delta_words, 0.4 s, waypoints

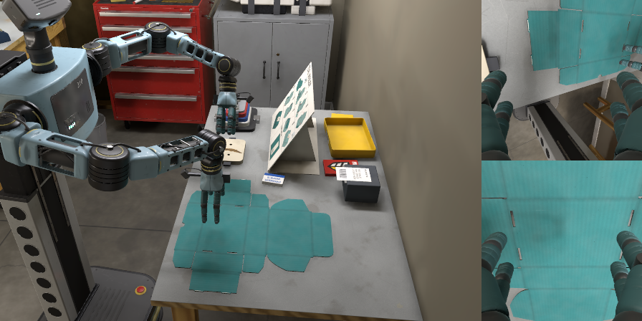R -89 915 1066, 0 100 0, 10 0 100, 110, tips 19 -63 131, 19 63 131, -19 63 131, -19 -63 131. L -57 836 1367, -5 86 -51, -8 -52 -85, 110, tips 19 63 131, 19 -63 131, -19 -63 131, -19 63 131. Base. Camera 1826, 0 58 82, 100 1 0

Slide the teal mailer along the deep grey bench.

R right 2 down 87 near 3 tipaway 0 close 22t500507501i500490501m500490501r500510501 L right 10 down 28 near 6 tipnear 8 ccw 4 close 14t500492500i500507500m500507500r500493500 B500500500
